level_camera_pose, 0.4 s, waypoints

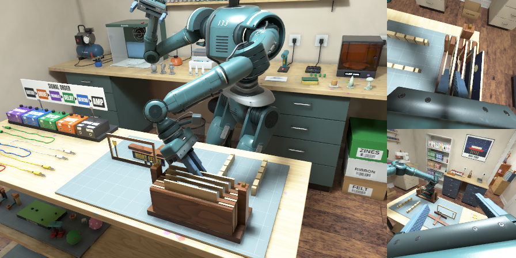R -197 100 1227, -13 23 -97, -91 -41 3, 110. L -10 464 636, 52 82 -24, -43 0 -90, 13. Base. Camera 1402, -3 46 89, 100 6 0
R451525557487523403409459503110 L498616409552582476457500410013 B500500500

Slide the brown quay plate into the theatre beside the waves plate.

L497612410
